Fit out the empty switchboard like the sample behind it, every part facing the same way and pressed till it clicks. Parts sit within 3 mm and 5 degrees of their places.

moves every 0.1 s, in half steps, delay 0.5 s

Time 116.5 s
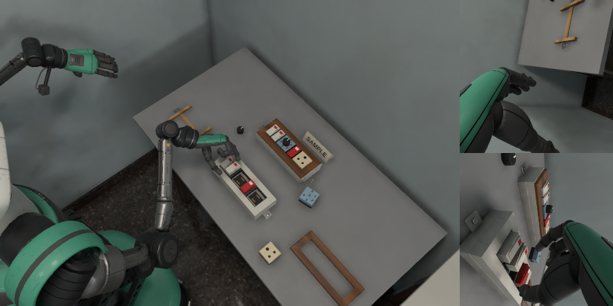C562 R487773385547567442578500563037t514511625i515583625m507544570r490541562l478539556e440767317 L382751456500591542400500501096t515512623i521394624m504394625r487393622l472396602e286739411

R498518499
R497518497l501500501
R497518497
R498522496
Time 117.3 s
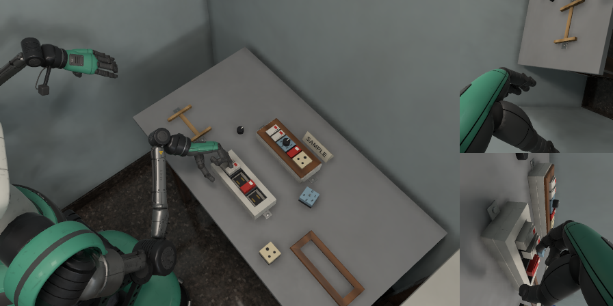C562 R482778382547566442578498562037t515511625i513584625m506544574r490540566l479539559e439769313 L382751456500591542400500501096t515512623i521394624m504394625r487393622l472396602e286739411

R499536494i505492501
Ri506491501
Ri506490501
Ri507490501
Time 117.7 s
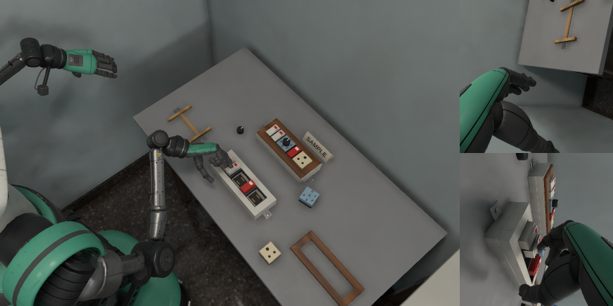C562 R482779381549566443578495562039t515511625i512586625m506544574r490540566l479539560e438769312 L381751456501591542400500501096t515512623i521394624m504394625r487393622l472396602e286739411

Ri507489501
hold
Ri508488500
R508510496495498509500t500499500i507490501
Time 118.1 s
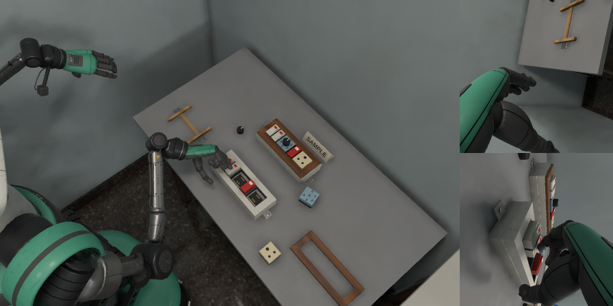C562 R481780381550566443578494562038t515511625i512586625m506544574r490540566l479539560e438770311 L381751456501591542400500501096t515512623i521394624m504394625r487393622l472396602e286739411

R518480494501498506500i508490501
R543460489502494504500
R572456482503492505500i504494500
R593466476502490507500t500499500i497505500
R603482474504490508500i496507500
R606492474504488508500
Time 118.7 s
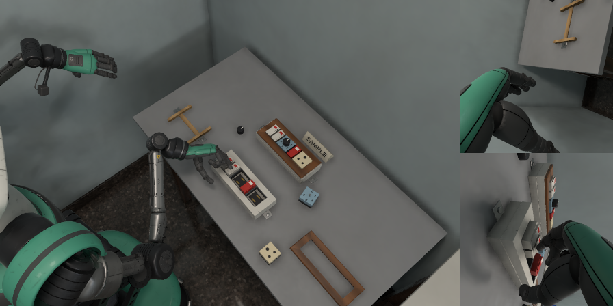C562 R483779381550566444578494563037t515511625i517581626m506544574r490540566l479539560e439770311 L382752456500591542400500501096t515512623i521394624m504394625r487393622l472396602e286739411

R608498473503488505500i497503499
R608502473503488505500
R608506473503488505500e540478468
R606510474504488508500i500501500
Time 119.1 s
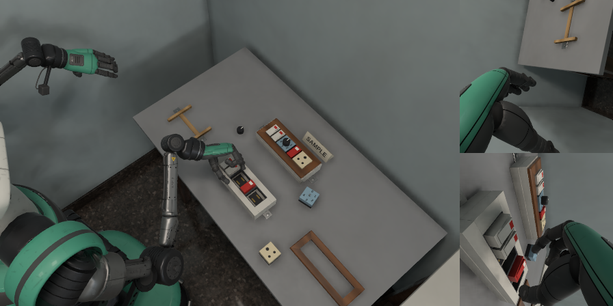C562 R502772376551570449573496568038t515510625i517581626m506544574r490540566l479539560e446767306 L382751456500591542400500501096t515512623i521394624m504394625r487393622l472396602e286739411

R606514474502488507500
R603518477503488505500
R597520477503488505500
R582520480503490505500
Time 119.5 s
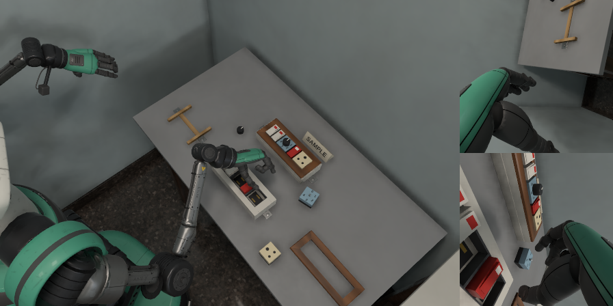C562 R521773372551573454568498573039t515510624i515583625m506544574r490540566l479539560e453763300 L382751456500591542400500501096t515512623i521394624m504394625r487393622l472396602e286739411

R560520485502492504500
R536516491
R515510497
hold
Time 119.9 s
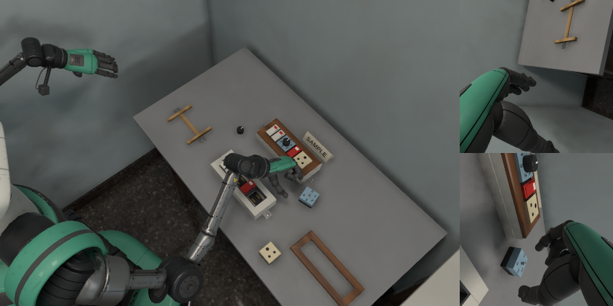C562 R541776367551576459563500578039t515510624i515584625m506544574r490540566l479539560e460758298 L382751456500591542400500501096t515512623i521394624m504394625r487393622l472396602e286739411

hold
hold
hold
hold
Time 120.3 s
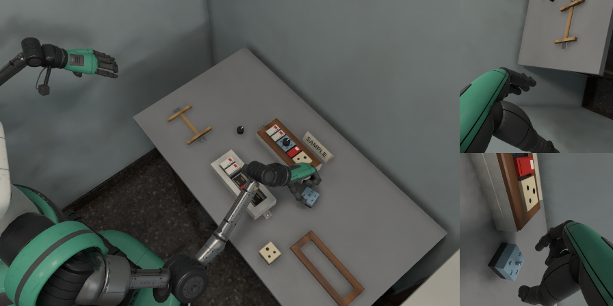C562 R550779365551577462560500580039t515510624i515584625m506544574r490540566l479539560e462756298 L382751456500591542400500501096t515512623i521394624m504394625r487393622l472396602e286739411

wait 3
R498516499
R498530499500498500500
R496540499
R498538499
R498532499
R500522500
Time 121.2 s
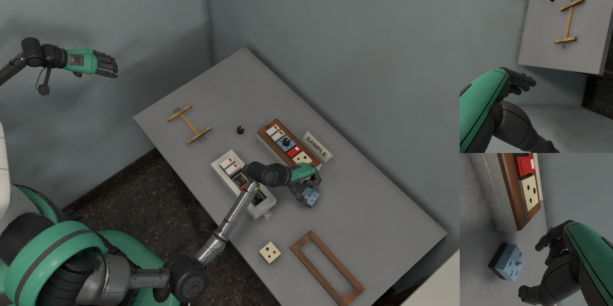C562 R550779365551577462560500580039t515510624i515584625m506544574r490540566l479539560e462756298 L382751456500591542400500501096t515512623i521394624m504394625r487393622l472396602e286739411

R500512500
hold
hold
hold
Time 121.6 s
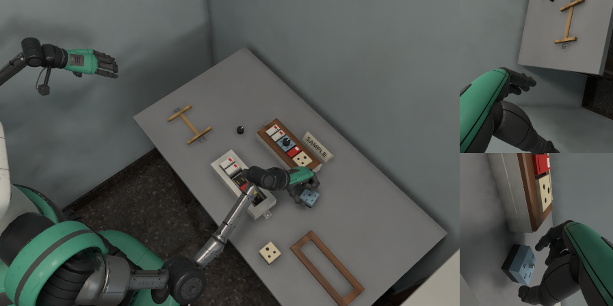C562 R550787365551577462559500581039t515510624i515584625m506544574r490540566l479539560e460758297 L382751456500591542400500501096t515512623i521394624m504394625r487393622l472396602e286739411

hold
hold
R500498500
hold
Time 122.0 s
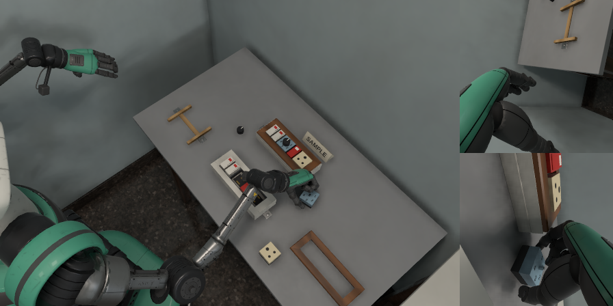C562 R550789365552577462559500581039t515510624i515584625m506544574r490540566l479539560e460758297 L382751456500591542400500501096t515512623i521394624m504394625r487393622l472396602e286739411

hold
Rt500504500i500495500
hold
Rt500504500i500495500
Rt500504500i500495500
Ri500495500
Rt500504500i500495500
Rt501504500i500495500
Rt501504500i500495500
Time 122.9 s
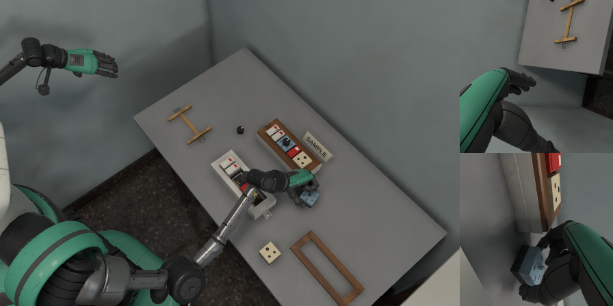C562 R550789365552577462559500581033t515513625i515579625m506544574r490540566l479539560e460758297 L382751456500591542400500501096t515512623i521394624m504394625r487393622l472396602e286739411

hold
Rt501512498i501488498m501500498r500501498l500500498
Rt501520496i502481495m501500497r500500497
Rt501522495i502479494m500500497l501500497
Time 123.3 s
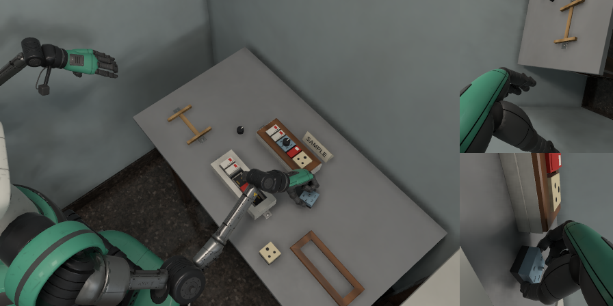C562 R550789365552577462559500581028t515516625i515575625m506544574r490540566l479539560e460758297 L382751456500591542400500501096t515512623i521394624m504394625r487393622l472396602e286739411

R498484499t501523495i503477494m500500497r500500497
R498460499i503478494m500500497r500500497l501500497
R493428502m500500497
R485406506m500500497r500500497l500500498
R471394510500502500500m500500497l500500498
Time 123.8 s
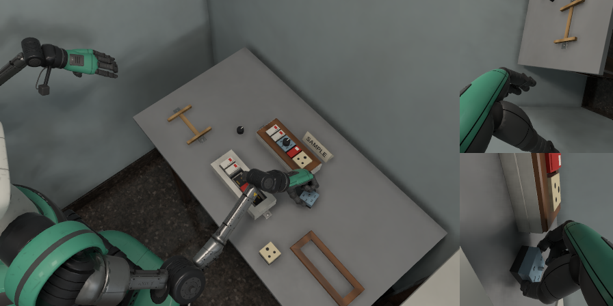C562 R550789365552577462559500581025t515518624i515573625m507544572r490540564l479539558e460758297 L382752456500591542400500501096t515512623i521394624m504394625r487393622l472396602e286739411

R458394512500506500500
R442400517500510500500m500500497r499501498l500501498
R428410521500512500500
R413428526500514500500
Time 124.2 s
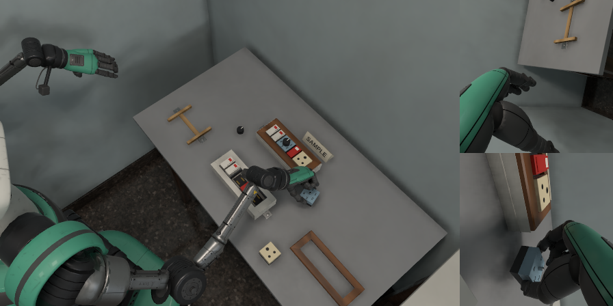C562 R549779365552577462559500581025t515518624i516572625m506544568r491540561l480539555e462756297 L382751456500591542400500501096t515512623i521394624m504394625r487393622l472396602e286739411

R400448529497516500500m500501498r500501498l500501499
R393470531497518500500
R389492533500518500500
R391518531500518500500r500502499l500501499
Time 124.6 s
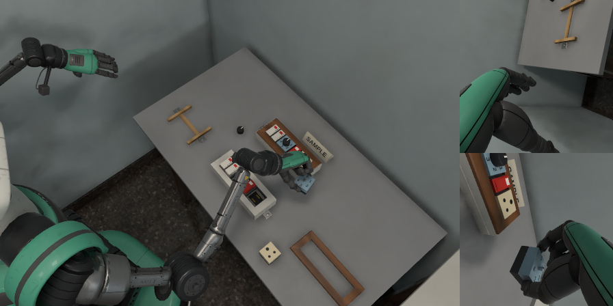C562 R539759368550577460562499578025t515518624i516572625m506544565r490540558l479540553e463754301 L382751456500591542400500501096t515512623i521394624m504394625r487393622l472396602e286739411

R398544529500518500500
R415566523499514502500
R436582517499510502500
R460582511e473524488
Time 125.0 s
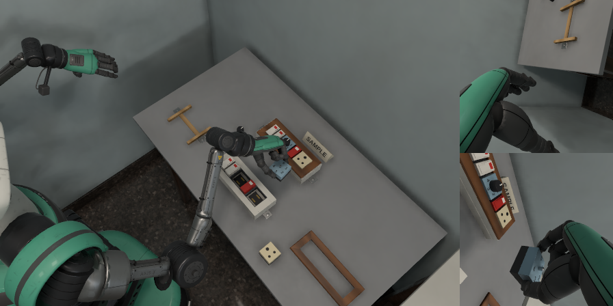C562 R520750373546576455570500571025t515518624i516572625m506545563r490541556l478541551e459756309 L382752456500591542400500501096t515512623i521394624m504394625r487393622l472396602e286739411

R478570505
R492546501
hold
R500504500
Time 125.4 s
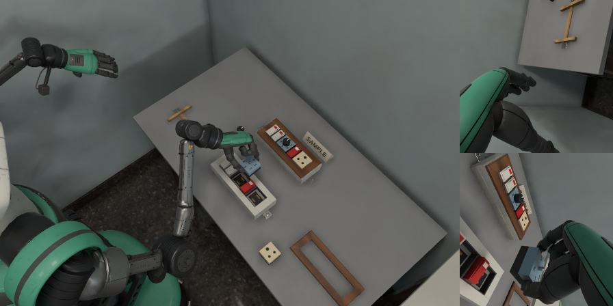C562 R501760378541577451577500564025t515518624i516572625m506545562r490543556l478542551e451762312 L382752456500591542400500501096t515512623i521394624m504394625r487393622l472396602e286739411

hold
hold
R503504500507502504500
R504510498513504506500
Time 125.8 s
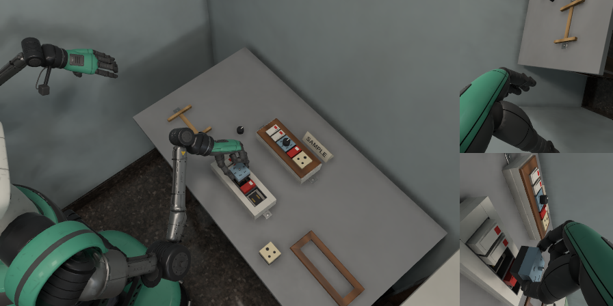C562 R497772379540577450578500562025t515518624i516572625m506545562r490543556l478542551e449764310 L382751456500591542400500501096t515512623i521394624m504394625r487393622l472396602e286739411

R504514498512502507500
R501514498509500505500
R501512498505500504500
R500512497505500504500
R501514498505500504500
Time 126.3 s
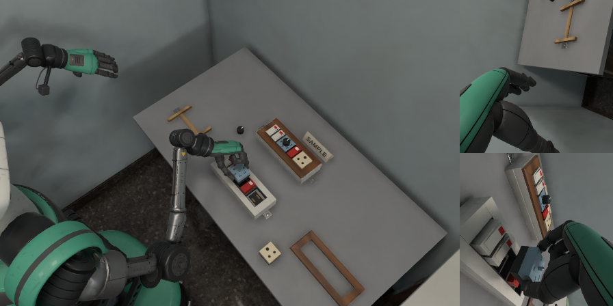C562 R497773380538579452579499562025t515518624i516572625m506545562r490543556l478542551e448765309 L382752456500591542400500501096t515512623i521394624m504394625r487393622l472396602e286739411

R501514498505500504500
R500512500
R500508500
R500506500
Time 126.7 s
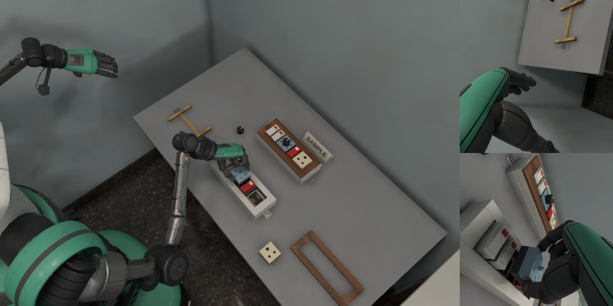C562 R498776379535583456579499561025t515518624i516572625m506545562r490543556l478542551e447766307 L382752456500591542400500501096t515512623i521394624m504394625r487393622l472396602e286739411

R503504497t503523495
R501504496
R501504496
R500504500495500496500
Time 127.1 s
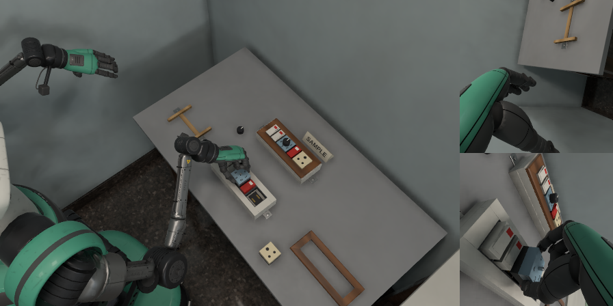C562 R498779379533584458579499561025t515518624i516572625m506545562r490543556l478542551e446767306 L382751456500591542400500501096t515512623i521394624m504394625r487393622l472396602e286739411

R497504503491500492500
R496506505489500491500
R496506505489500491500
R496510505491500492500
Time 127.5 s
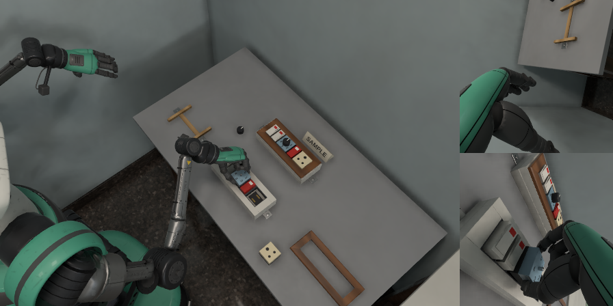C562 R498780379534584458579499561025t515518624i516572625m506545562r490543556l478542551e446767306 L382751456500591542400500501096t515512623i521394624m504394625r487393622l472396602e286739411

R497514503494500495500
R500518500
R500522500
hold
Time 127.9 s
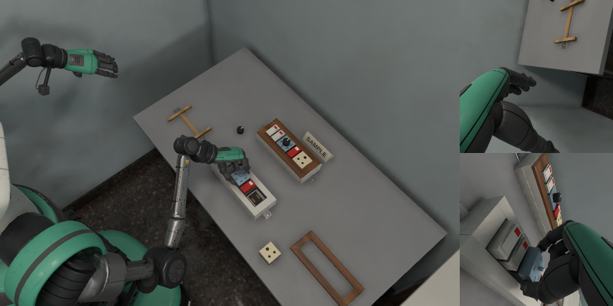C562 R498781379537580453579499561025t515518624i516572625m506545562r490543556l478542551e446767307 L382751456500591542400500501096t515512623i521394624m504394625r487393622l472396602e286739411

R501514498
hold
hold
R501504498500500500500t503512498i502489498
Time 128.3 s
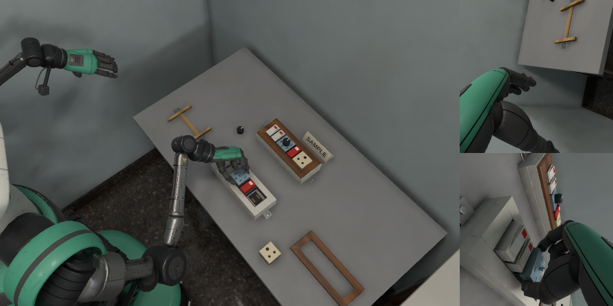C562 R497782380540577451579498561025t513518624i515572625m506545562r490543556l478542551e446767308 L382751456500591542400500501096t515512623i521394624m504394625r487393622l472396602e286739411

R501498498t501500500i501500500
R501494498t500499500i500501500
R500490500t499499500i499501500
R498480499t499499500i499502500
R495470496t499498500i500502500
R486466491t500493500i500509500m500499504r500499504l500499503
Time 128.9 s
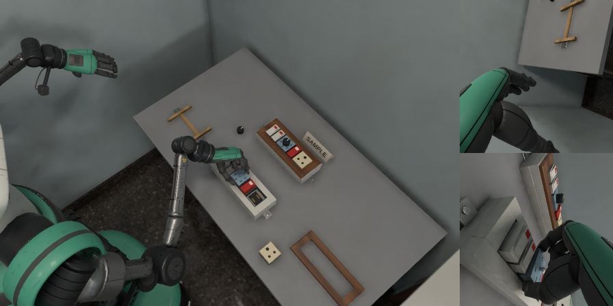C562 R497782380540577450579498561026t513518624i515573625m506545562r490543556l478542551e446767308 L382752456500591542400500501096t515512623i521394624m504394625r487393622l472396602e286739411

R477468484499500502500t501495500i500507500m500499506
R470478477497498503500t502497500i500505500r500498507l501498506
R468488476m500500506l500499504
R471500478m500500506r500500504l500500503
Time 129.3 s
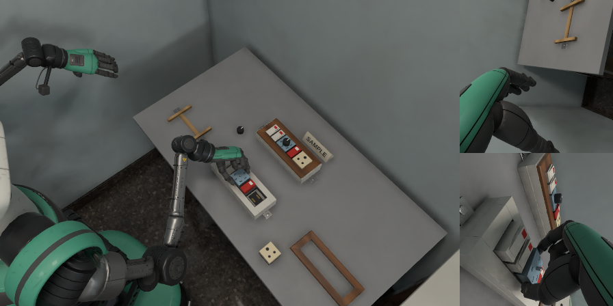C562 R497779379540577451579498561030t513515624i514576625m506545562r490543556l478542551e446766308 L382751456500591542400500501096t515512623i521394624m504394625r487393622l472396602e286739411

R476508482499500502500r500500502l500500502
R485518490m500500503r500500502
R495522496
R500522500r500500502l500500501
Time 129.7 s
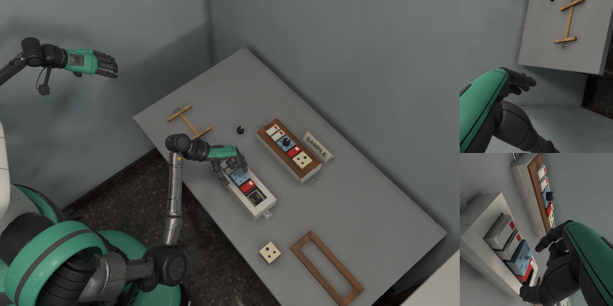C562 R492775376540577450579499562037t514511625i515582625m506544568r490541561l478540555e446767306 L382751456500591542400500501096t515512623i521394624m504394625r487393622l472396602e286739411

R502518501r500499501
R500520500i501503500
R501524498l501499501
R501528498i503504501
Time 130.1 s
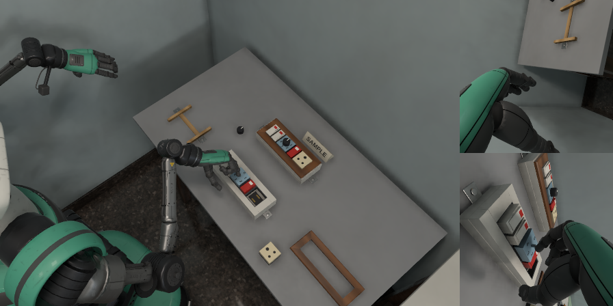C562 R488777373540577450578500562037t515511624i515581625m506544574r490541565l478540558e444769303 L382751456500591542400500501096t515512623i521394624m504394625r487393622l472396602e286739411

R503532500
R503536500i504505501
R504538498e501502493
R504534498i505505501
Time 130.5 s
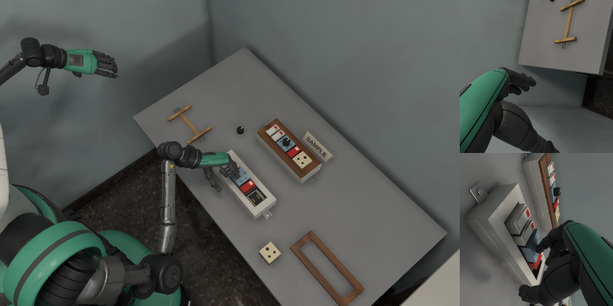C562 R488779373541577451579498562036t515511625i513580625m506544574r490540566l478540559e444769302 L381751456500591542400500501096t515512623i521394624m504394625r487393622l472396602e286739411

Ri505506501
Ri506506501
hold
hold
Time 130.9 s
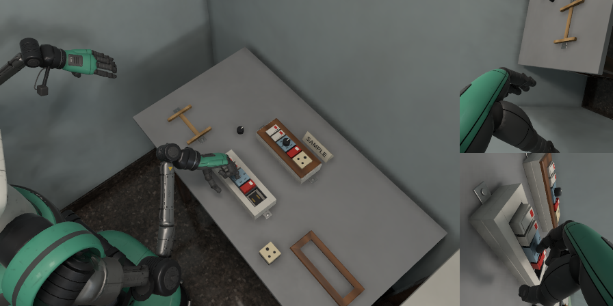C562 R488780374542577452578496562036t515511625i513580625m506544574r490540566l479539559e443769301 L381751456501591542400500501096t515512623i521394624m504394625r487393622l472396602e286739411

R506502492496494505500t500499500i507508502
R508476484499486502500i508509502
R517466473498476499500
R521466465497468500500i505507500
R523476454497464500500i502506500
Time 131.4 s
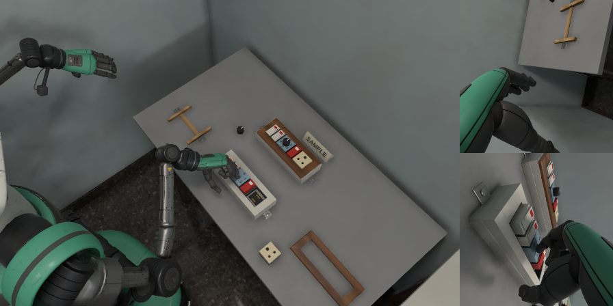C562 R488780374543577452579494562036t515511625i513581625m506544574r490540566l479539559e444769301 L381751455501591542400500501096t515512623i521394624m504394625r487393622l472396602e286739411

R523484451497462500500i496497499
R525492448496460499500i494495499
R527496449496460499500i494495499
R527500449497462497500
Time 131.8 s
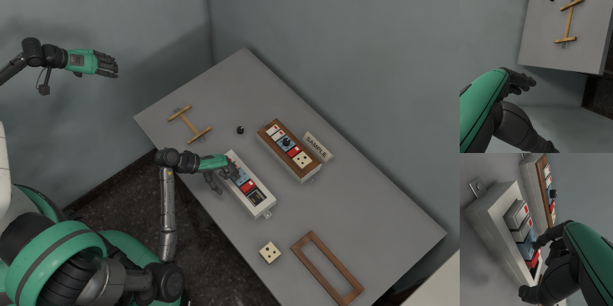C562 R490776370549576457571494570040t515510625i521587627m506544574r490540566l479539559e447769292 L382752456500591542400500501096t515512623i521394624m504394625r487393622l472396602e286739411

R525500448498462499500i498499500
R525502448498462499500i499499500
R525502448498462499500
R525504448497462497500
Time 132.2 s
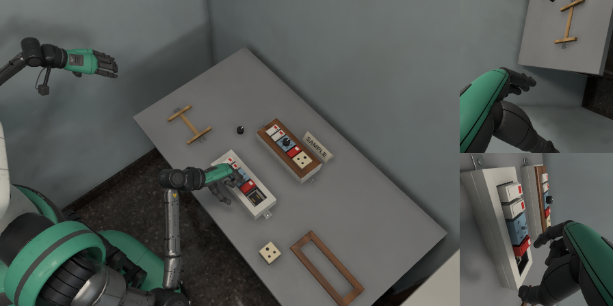C562 R495773361560574470549496587040t515510624i518586626m506544574r490540566l479539559e451763272 L382751456500591542400500501096t515512623i521394624m504394625r487393622l472396602e286739411

R525506448498460496500
R527508449498460496500
R528508448500462497500
R528508448498462499500
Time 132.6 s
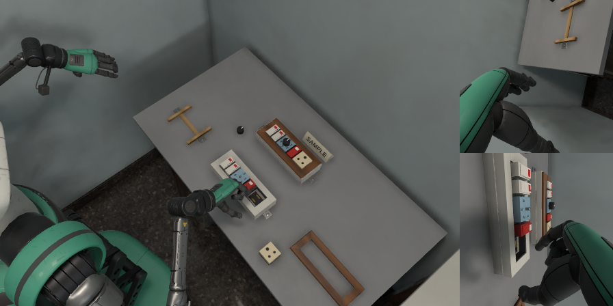C562 R500773352567573486524497597039t515510625i515584626m506544574r490540566l479539559e451750250 L382751456500591542400500501096t515512623i521394624m504394625r487393622l472396602e286739411

R526510447498462499500
R525510451500464497500e497424469
R524510455500466497500e497444479
R525510458498468496500e495476491
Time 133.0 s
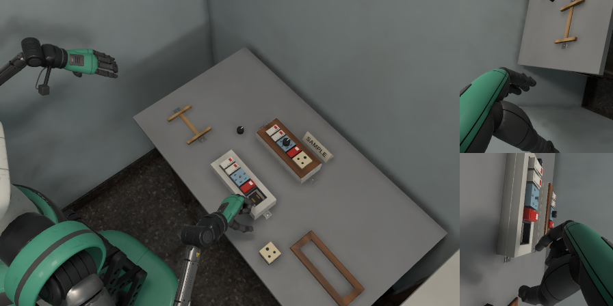C562 R505774343570571504497498600039t515510625i515584626m506544574r490540566l479539559e447737235 L382751456500591542400500501096t515512623i521394624m504394625r487393622l472396602e286739411

R526512457498468496500e482514493
R523512457500466497500e476546501
R521514460501464498500e481560510
R518514466503466497500e491548514
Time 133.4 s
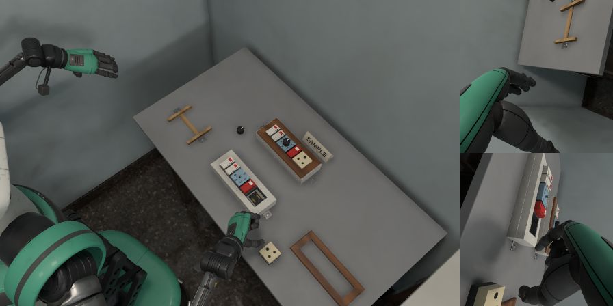C562 R510776334568570522471498596039t515510625i515584626m506544574r490540566l479539559e445723229 L382751456500591542400500501096t515512623i521394624m504394625r487393622l472396602e286739411

R516516472501474498500e501528511
R511512478501484498500e504514508
R505508488500492500500
hold
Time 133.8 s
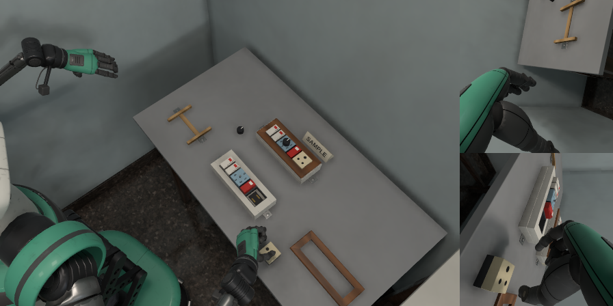C562 R515778326564568536451500587039t515510625i515584626m506544574r490540566l479539559e442729229 L382751456500591542400500501096t515512623i521394624m504394625r487393622l472396602e286739411

hold
hold
R499512504
R499524507
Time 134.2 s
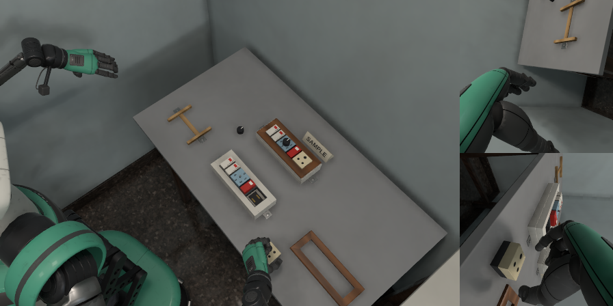C562 R518781321558567546438500578039t515510625i515584626m506544574r490540566l479539559e442733230 L382751456500591542400500501096t515512623i521394624m504394625r487393622l472396602e286739411

R499532507
R500530503500498500500
R497526500
R498520499
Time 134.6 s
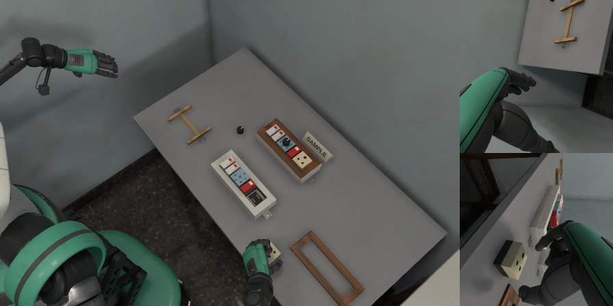C562 R518781321558567547437500578039t515510625i515584626m506544574r490540566l479539559e442733231 L382751456500591542400500501096t515512623i521394624m504394625r487393622l472396602e286739411

hold
R500504500
hold
hold
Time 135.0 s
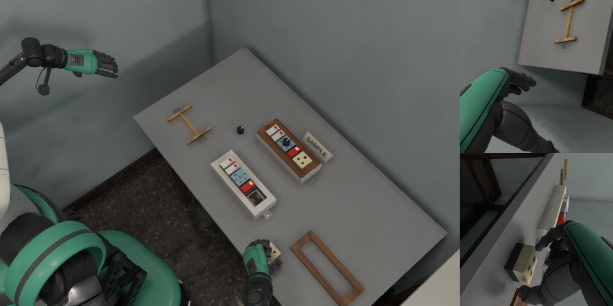C562 R518787322557567547437500577039t515510625i515584626m506544574r490540566l479539559e443735232 L382751456500591542400500501096t515512623i521394624m504394625r487393622l472396602e286739411

hold
Rt500504500i500495500
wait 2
Rt500504500i500495500
Ri500495500
Rt500503500i500495500
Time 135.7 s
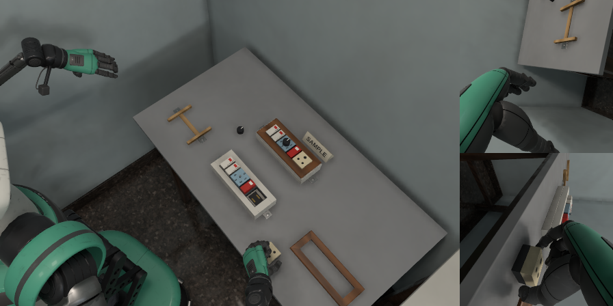C562 R518789322557567547437500577039t515510625i515584626m506544574r490540566l479539559e443736232 L382751456500591542400500501096t515512623i521394624m504394625r487393622l472396602e286739411

Rt500504500i500494500
Rt501504500i500494500
Rt500501500i500498500
Rt501509499i501491498m500500499r500500499l500500499
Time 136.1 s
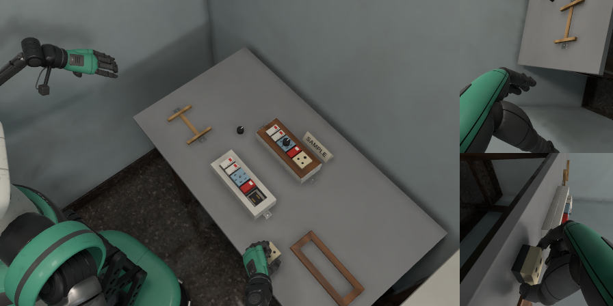C562 R518789322557567547437500577031t515514625i515577626m506544574r490540566l479539559e443736232 L382751456500591542400500501096t515512623i521394624m504394625r487393622l472396602e286739411

Rt501518497i502483496m500500497r500500497l500500497
Rt502523495i503479494l501500497
R499492502500504500500m500500497r500500497e502486494
R498478506500510500500t502524495i503478494m500500497r500500497l501501498e501480490
